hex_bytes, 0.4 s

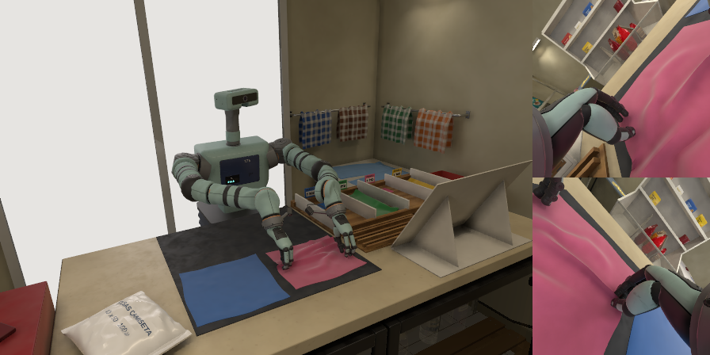R 29 582 944, 0 100 -2, 38 -2 -92, 0, tips 13 35 103, 17 47 104, 3 47 104. L 219 579 1000, 6 99 -13, -37 14 92, 19, tips 13 -24 104, 18 -55 105, 3 -56 105. Base. Camera 589, -2 31 95, 100 5 0

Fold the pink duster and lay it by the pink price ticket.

800800800800800800FFF8008008008008008008008008008038477F7800800800BCF7FB811803800800800800800800800800800
